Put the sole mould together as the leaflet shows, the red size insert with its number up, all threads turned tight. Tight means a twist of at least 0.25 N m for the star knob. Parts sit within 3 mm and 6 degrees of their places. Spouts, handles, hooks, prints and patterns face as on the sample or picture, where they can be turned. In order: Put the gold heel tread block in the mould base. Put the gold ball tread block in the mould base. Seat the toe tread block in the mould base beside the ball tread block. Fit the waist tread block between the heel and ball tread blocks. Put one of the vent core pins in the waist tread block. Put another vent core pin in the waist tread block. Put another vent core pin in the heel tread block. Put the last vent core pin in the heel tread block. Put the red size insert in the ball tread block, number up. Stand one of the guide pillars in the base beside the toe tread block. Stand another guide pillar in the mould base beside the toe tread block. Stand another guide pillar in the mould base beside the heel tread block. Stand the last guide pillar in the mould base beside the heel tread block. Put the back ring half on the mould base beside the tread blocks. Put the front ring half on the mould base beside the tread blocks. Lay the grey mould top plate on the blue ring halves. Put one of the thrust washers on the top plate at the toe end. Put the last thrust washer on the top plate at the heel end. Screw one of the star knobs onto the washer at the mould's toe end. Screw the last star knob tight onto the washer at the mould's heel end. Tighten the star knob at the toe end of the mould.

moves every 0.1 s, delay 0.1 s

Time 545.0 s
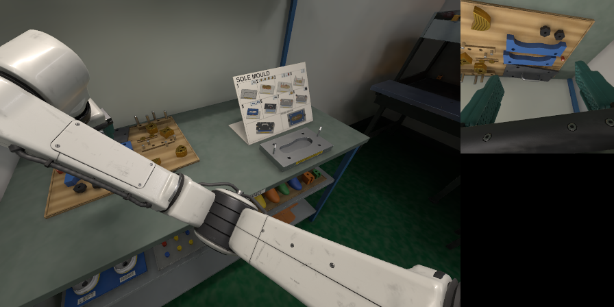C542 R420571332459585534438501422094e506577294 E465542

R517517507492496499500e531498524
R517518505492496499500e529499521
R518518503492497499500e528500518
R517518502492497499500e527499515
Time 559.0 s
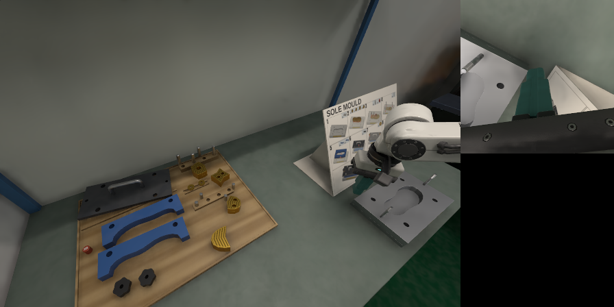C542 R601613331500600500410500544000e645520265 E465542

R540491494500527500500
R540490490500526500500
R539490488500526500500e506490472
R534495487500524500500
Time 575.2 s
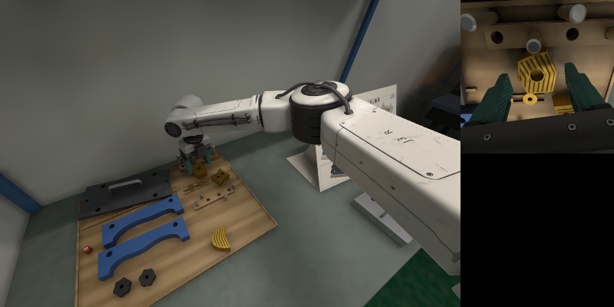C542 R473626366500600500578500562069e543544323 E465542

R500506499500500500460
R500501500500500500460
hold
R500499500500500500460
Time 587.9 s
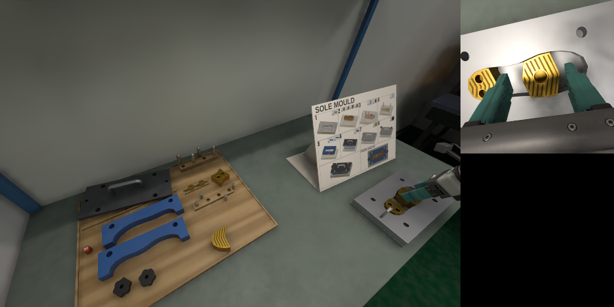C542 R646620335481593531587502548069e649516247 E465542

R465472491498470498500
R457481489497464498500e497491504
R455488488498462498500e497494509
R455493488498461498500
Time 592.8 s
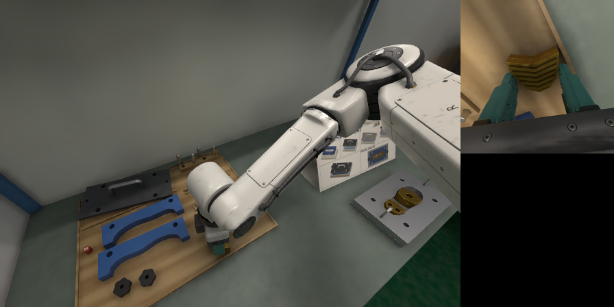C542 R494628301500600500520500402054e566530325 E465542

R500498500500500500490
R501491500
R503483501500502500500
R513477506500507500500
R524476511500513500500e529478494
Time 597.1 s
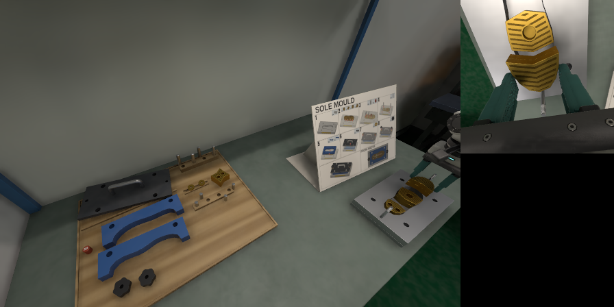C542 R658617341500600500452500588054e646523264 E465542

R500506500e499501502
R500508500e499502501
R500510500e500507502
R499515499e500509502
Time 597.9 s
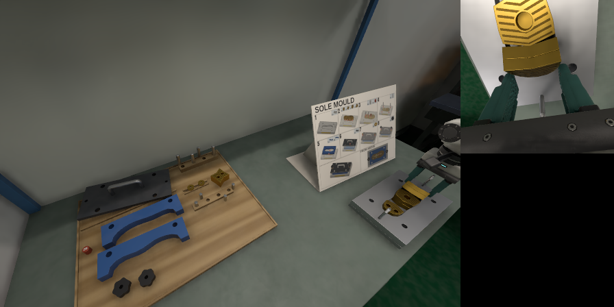C542 R659623342500600500452500588054e645527266 E465542

R497512498500500501490e500506500
R497512498500500501490
R497512498500500500500
hold
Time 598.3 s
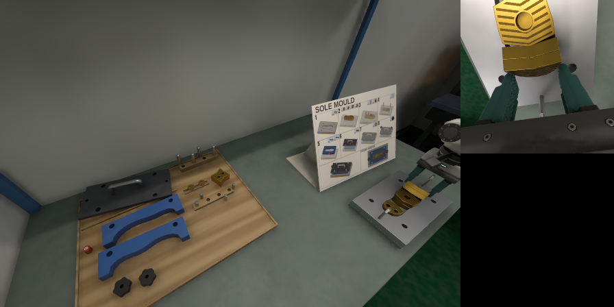C542 R659623342500600500452500588053e645527266 E465542

hold
hold
R498505499
R500501500500500500519
R500500500
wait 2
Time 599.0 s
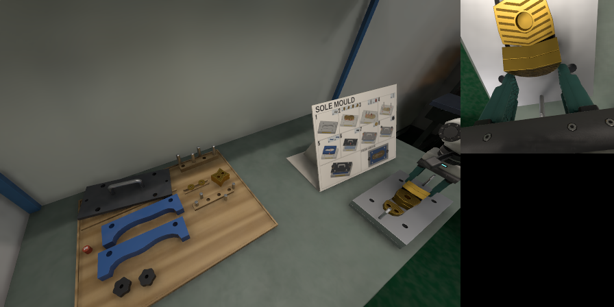C542 R659623342500600500452500588053e645526265 E465542

hold
hold
hold
hold
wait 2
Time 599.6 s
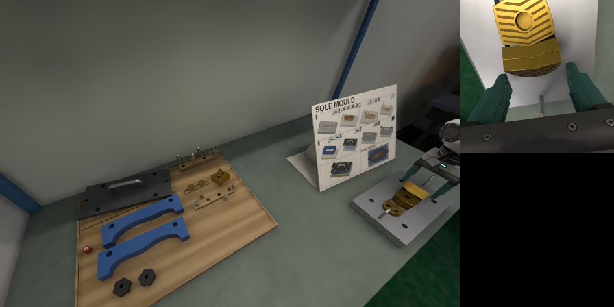C542 R659623342500600500452500588072e645526265 E465542

hold
R500499499499500501500
R499499499498500503500
R499500499497500506500
R498500500496500507500
R497500499495500509500
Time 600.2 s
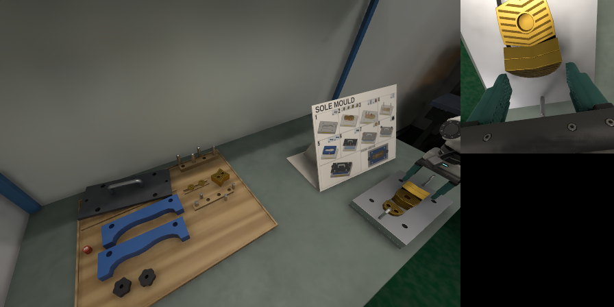C542 R658623341495600498452500588072e645528266 E465542

R497499499495499510500
R498500498494499510500
R498500499494500510500
R498500499495500508500
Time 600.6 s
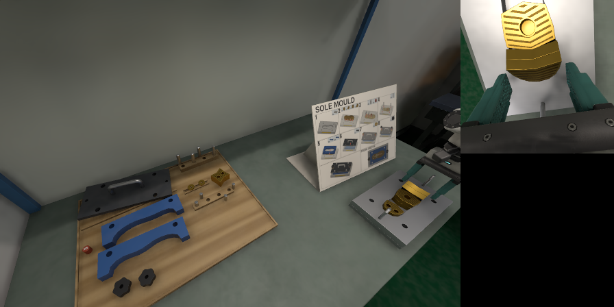C542 R657623341480597489451500587072e642535273 E465542

R498499499496500507500
R498499499497500505500
R499500499499500503500
hold
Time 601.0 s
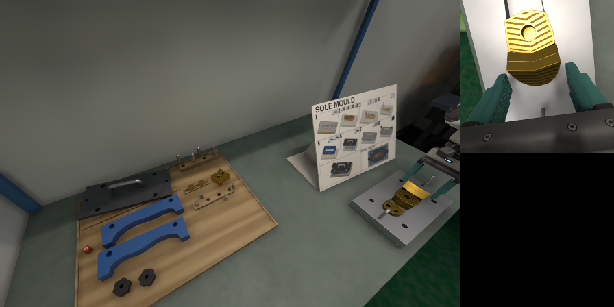C542 R656623341471594484451500587072e640538276 E465542

hold
hold
R500499500499500500460
R500499500499500500460
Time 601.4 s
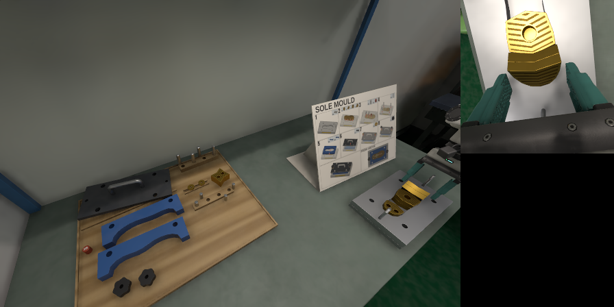C542 R657623340470594483451500587072e640538277 E465542

R500500500500500500460
R500500500500500500460
R500500500500500500460
R500500500500500500490
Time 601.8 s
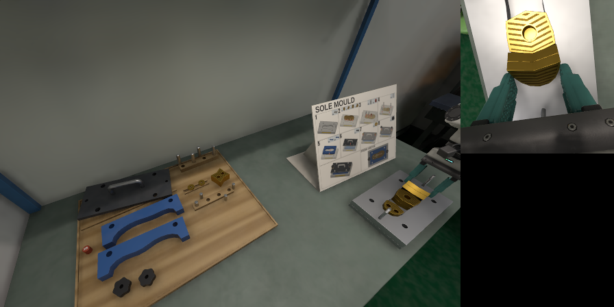C542 R657623340470594483451500587057e640538277 E465542

R500496500500500500490
R500489500500500500490e501490498
R500485500501500499500e503485495
R500487500503500496500
R500491500504500493500
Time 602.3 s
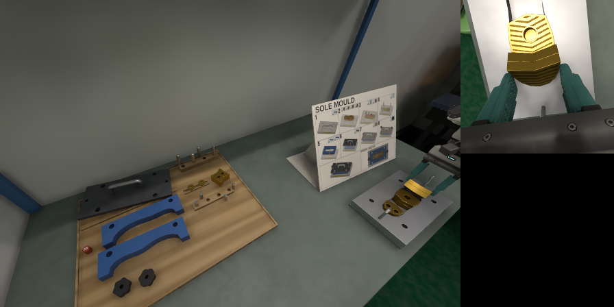C542 R656620340471594484451500587057e641535276 E465542

R500493499506500490500
R500495499507500487500
R499496499508500486500
R498496499509499485500e505475483
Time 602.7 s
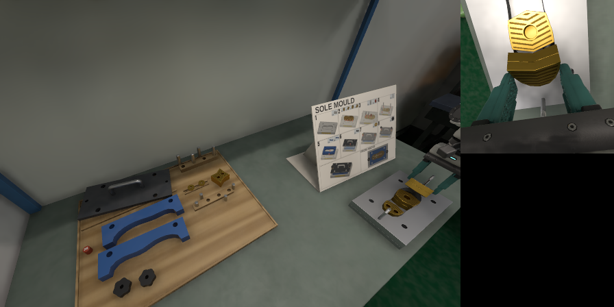C542 R656618340486599492451500587057e644527268 E465542

R498496499509499485500e502474487
R498495499508500486500e501479488
R498495499508500486500e501484490
R499495498509500485500e502489488
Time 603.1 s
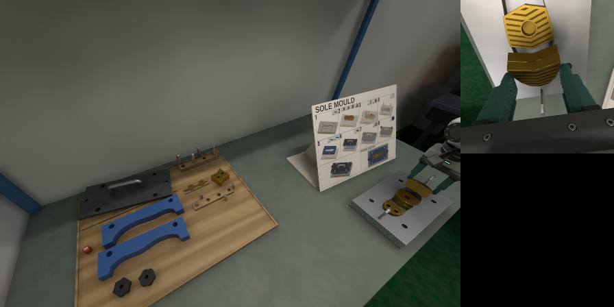C542 R656616340508600505451500587057e646517261 E465542

R498496498509500485500e505502485
R498495499508500486500e506510485
R498495500507500487500e504508490
R499496500506500490500e502506495
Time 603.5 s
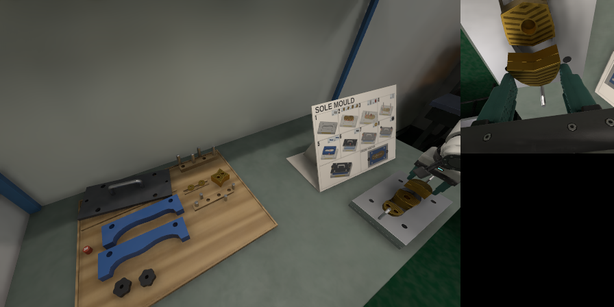C542 R655615339530594517451500587057e648517256 E465542

R499496500505499493500e501503497
R499496500503499496500
hold
hold
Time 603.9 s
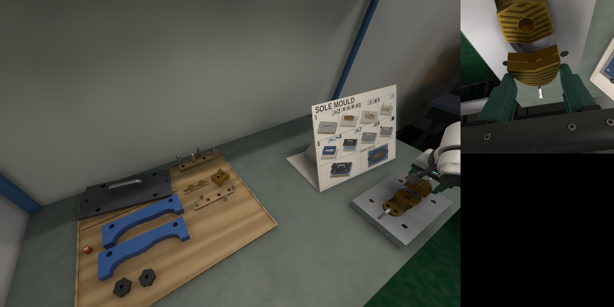C542 R654614340540589524450499587057e648518254 E465542

hold
hold
R500503499500500499500
R500508498
R500508498
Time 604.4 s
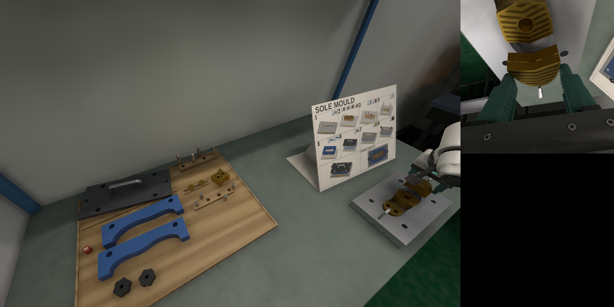C542 R655615339540588524450499587057e648519254 E465542

R500506499
R500508500
R499510500
R499511500
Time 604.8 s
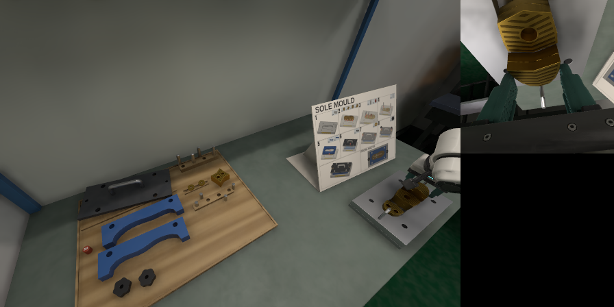C542 R655619339541588524450500587057e649523254 E465542

R499510500
R500508500e499506504
R500506500e499502504
Re500502500
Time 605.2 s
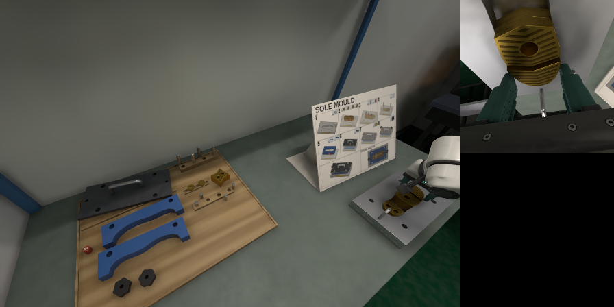C542 R654624339541588524450500587057e649527255 E465542

hold
R499499499
hold
hold
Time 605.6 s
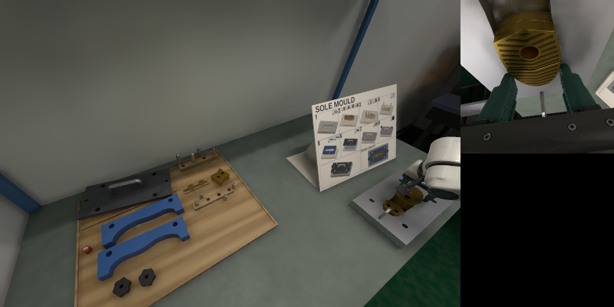C542 R654624339541588524450500587057e649527255 E465542

R500499500
R500500500500500500517
hold
hold
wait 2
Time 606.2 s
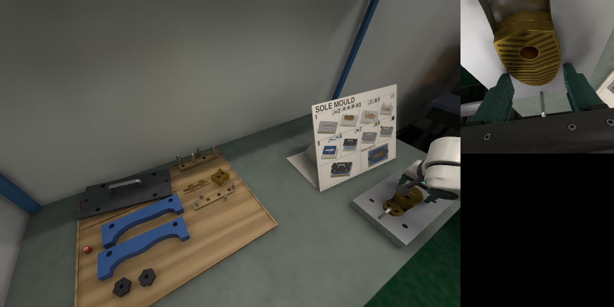C542 R654624339541588523450500587070e649527255 E465542

hold
R500499499
R499496499500500501500
R496495498498500504500
R492498496495501508500
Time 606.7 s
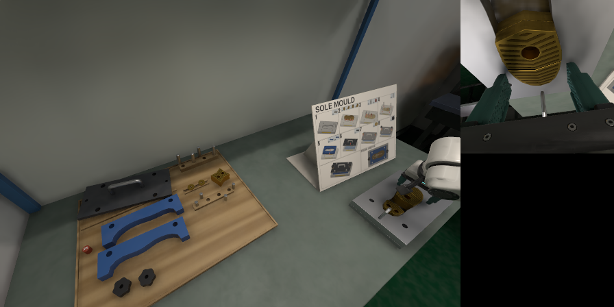C542 R654624339540588524450500587074e649527255 E465542

R489501494493501511500e497486507
R488502492492500513500
R486502492492500515500
R485501492491501516500
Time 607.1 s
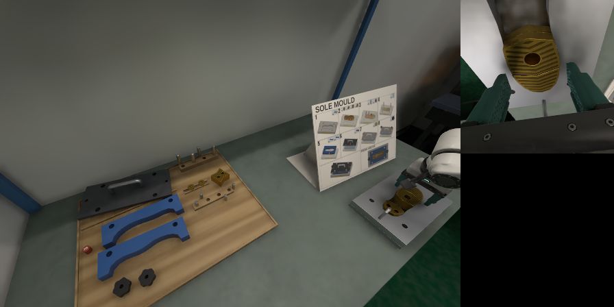C542 R650624336527595515451500587074e648522256 E465542

R486500492492501515500
R487500493493501513500
R490502494494500509500
R494504497496500506500
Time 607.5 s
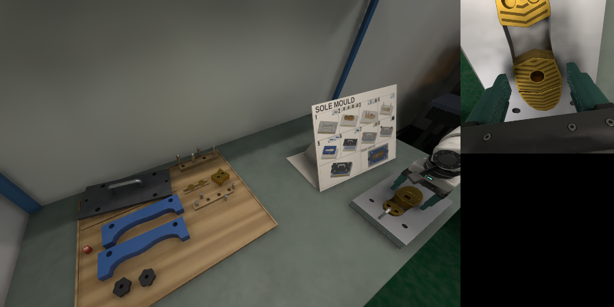C542 R644624333505600504452499588074e648521258 E465542

R497504498
hold
hold
R500500500
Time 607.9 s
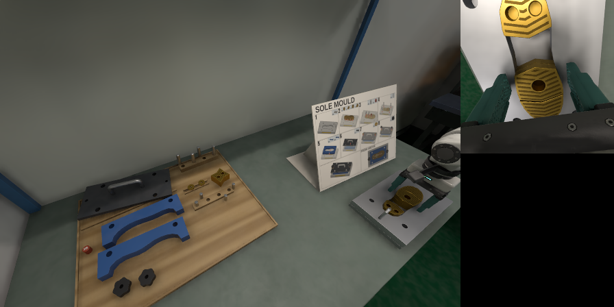C542 R642626332500600500452500588074e648523259 E465542

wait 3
R500500500500500500460
R500500500500500500460
R500499500500500500460
R500499500
R500500500500500500460
R500500500500500500460
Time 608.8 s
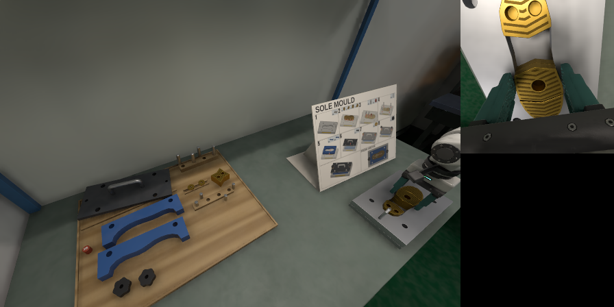C542 R642626332500600500452500588060e647523259 E465542

R500500500500500500490e499496502
R501500500500500500490e499496502
R502500501500500500490e500500500
R502500501
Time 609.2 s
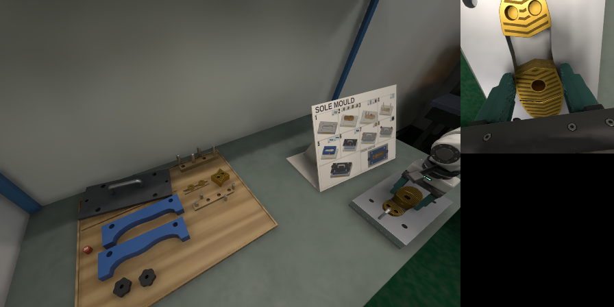C542 R643626332500600500452500588060e647522259 E465542

R502500501
hold
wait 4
R501500500500500500510
hold
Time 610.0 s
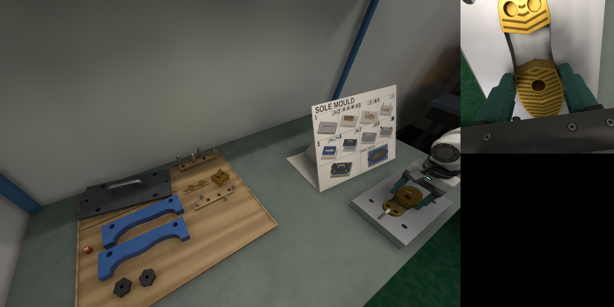C542 R643626333500600500452500588060e647523259 E465542

hold
R500500500
hold
hold
R499496500500500500494
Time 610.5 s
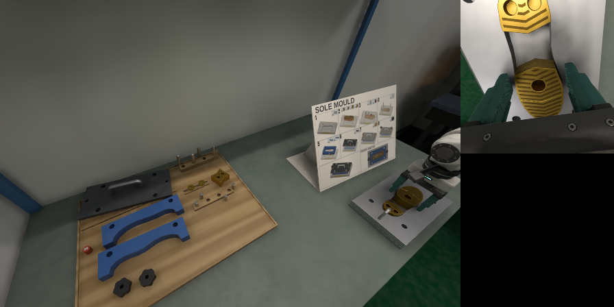C542 R643626333500600500452500588070e647523259 E465542

R497488500500499500500
R489483502500496500500
R476484504500490500500
R462488506500484500500e495489510
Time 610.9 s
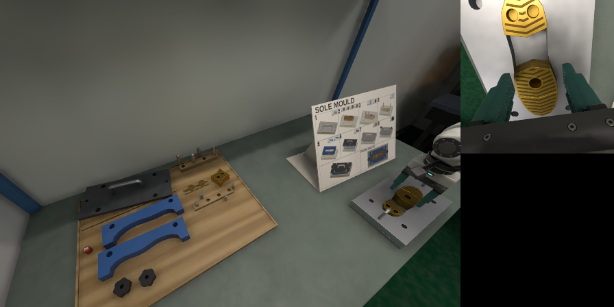C542 R638621334500600500446500584064e647519259 E465542

R450492508500480500500e492490518
R442496510500477500500
R439499510500476500500
R439500508499476501500
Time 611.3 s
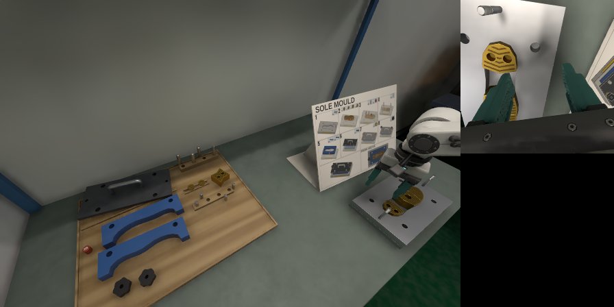C542 R618618337501600500424500565064e644516266 E465542

R439500506499477501500e485501531
R439500506500478500500e483500532
R438500505500478500500e481502533
R438500503500478500500e479504533
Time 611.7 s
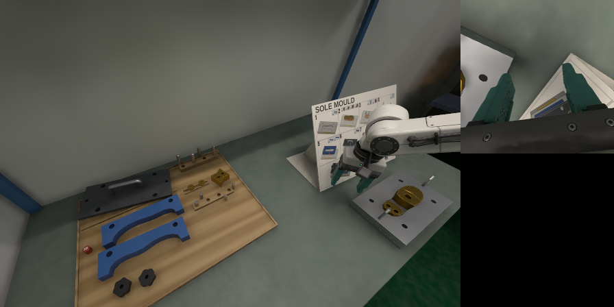C542 R592618340500600500407500536064e638517279 E465542

R438500503500478500500e476505534
R439500503500478501500e472505535
R439500503500479501500
R439500504500479500500
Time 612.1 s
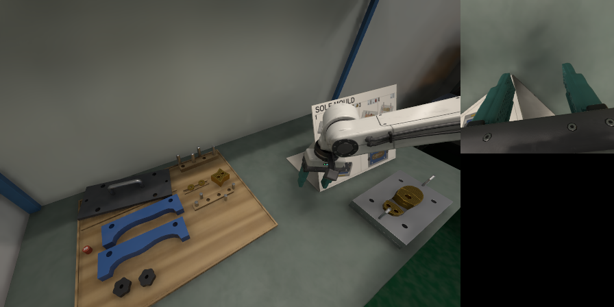C542 R565618341500600500400500504064e627519294 E465542

R438500505500478500500
R439500507500478500500e458506533
R439500509500478501500e455506531
R440499512500478501500e453506528
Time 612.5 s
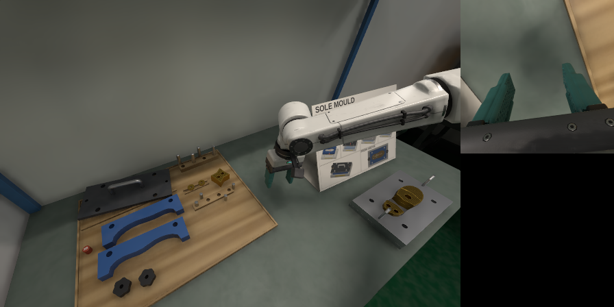C542 R535619344500600500406500467064e606523312 E465542

R441499515500478500500e451509525
R441500517500478500500e448508522
R441500519501477500500
R447499519501479500500
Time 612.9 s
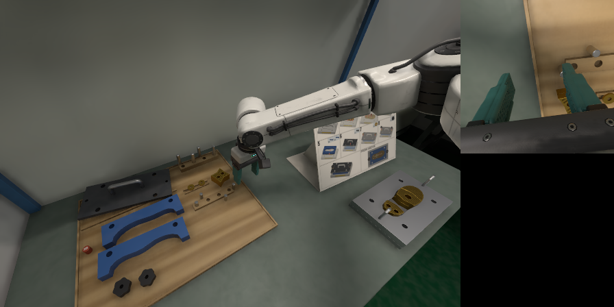C542 R513619350500600499419500441064e589525320 E465542

R455500517500482500500
R466500514500486501500
R478499509501491501500e478501503
R489499506501495500500e488499501
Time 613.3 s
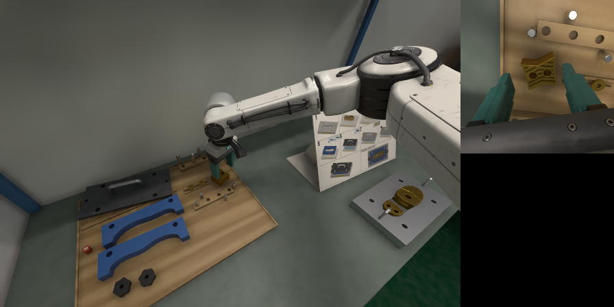C542 R495619357500600499436499423064e570530324 E465542

R496499503
hold
hold
hold
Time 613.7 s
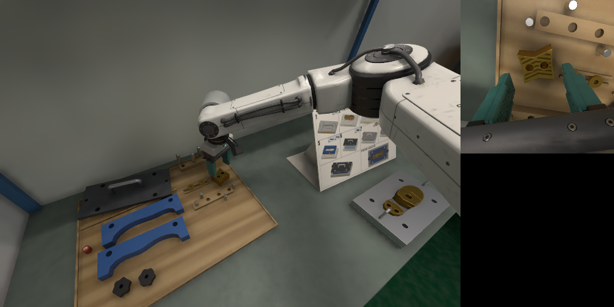C542 R493618358500600500438500421064e567529325 E465542

R500507500
R500513499
R500516499
R501514500
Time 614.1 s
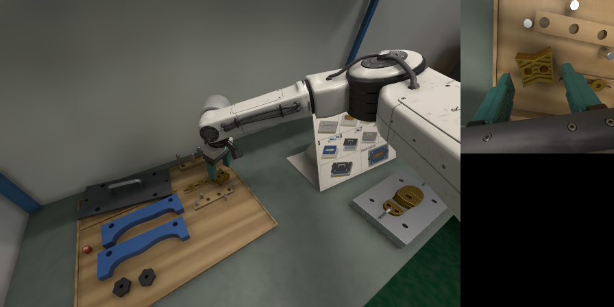C542 R493622358500600500438500421064e566531325 E465542

R501513500
R500511500500500500460
R500506500500500500460
R500502500500500500460
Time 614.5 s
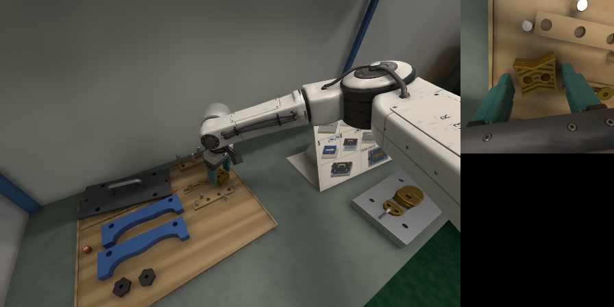C542 R493627358500600500438500421064e566535325 E465542

hold
R500500500500500500460
R500499499500500500460
R500499499500500500490
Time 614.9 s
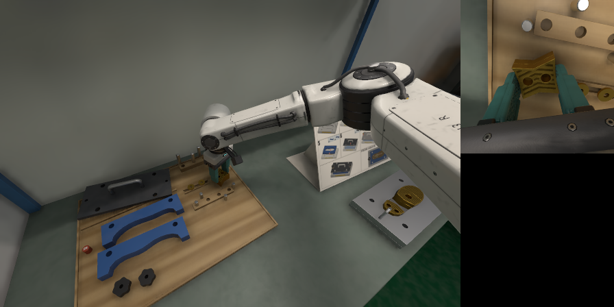C542 R493627358500600500438500421047e565536325 E465542

R500499500500500500490
R501498500500500500490
R501491500e501490500
R503482500500499500500
R513473498500493500500
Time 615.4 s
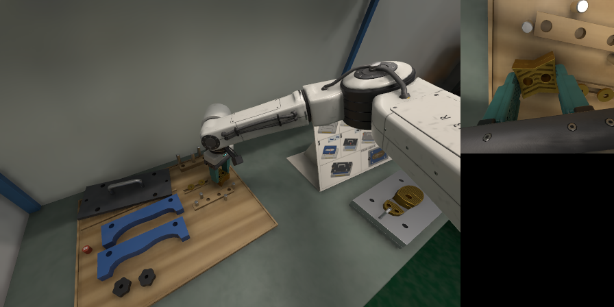C542 R494627358500600500438500421047e566535325 E465542

R526469494500486500500
R537469492500480500500
R545473490500475500500e544476489
R549477490500474500500e547477485
